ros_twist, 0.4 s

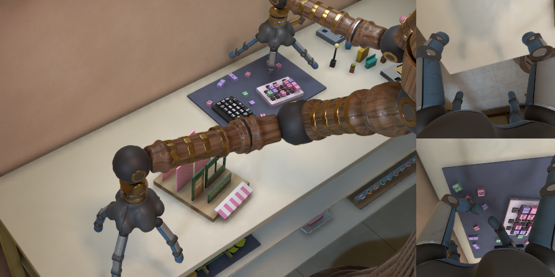R 587 -569 47, -1 0 -100, -21 98 0, 21, tips 0 -20 163, 146 0 157, 0 21 163, -144 0 160. L 631 358 157, 0 0 -100, 0 -100 0, 195, tips 0 110 179, 110 0 179, 0 -110 179, -110 0 179. Base. Camera 151 1156 1469, 25 -65 -72, -92 -39 3

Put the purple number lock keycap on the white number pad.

right_twist: {linear: {x: 0.006, y: -0.003, z: 0.000}, angular: {x: 0.01, y: 0.01, z: 0.06}}
right_gripper: {position: 0.022}
right_thumb: {thumb_x: 0.000, thumb_y: 0.000, thumb_z: 0.000}
right_index: {index_x: 0.000, index_y: 0.000, index_z: 0.000}
right_middle: {middle_x: 0.000, middle_y: 0.000, middle_z: 0.000}
right_ring: {ring_x: 0.000, ring_y: 0.000, ring_z: 0.000}
left_twist: {linear: {x: 0.000, y: 0.000, z: 0.000}, angular: {x: 0.00, y: 0.00, z: 0.00}}
left_gripper: {position: 0.195}
left_thumb: {thumb_x: 0.000, thumb_y: 0.000, thumb_z: 0.000}
left_index: {index_x: 0.000, index_y: 0.000, index_z: 0.000}
left_middle: {middle_x: 0.000, middle_y: 0.000, middle_z: 0.000}
left_ring: {ring_x: 0.000, ring_y: 0.000, ring_z: 0.000}
cmd_vel: {linear: {x: 0.000, y: 0.000}, angular: {z: 0.000}}
